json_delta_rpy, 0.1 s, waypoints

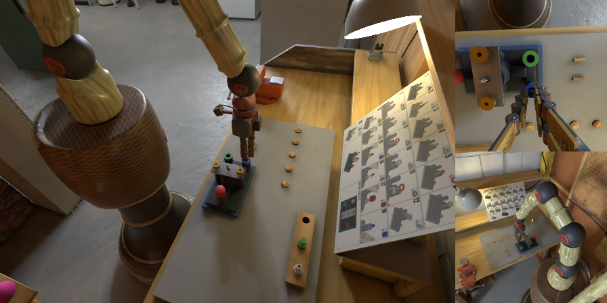R 440 -268 900, 0 0 -100, 64 77 0, 11. Base. Camera 244 -775 1522, 17 65 -74, 94 -34 -8

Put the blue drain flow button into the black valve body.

{"arm": {"position": {"x": 0.0, "y": -0.1, "z": -8.3}, "grip": 0.05}, "base": {"forward": 0.1, "left": -0.3, "turn_left": 0.0}}
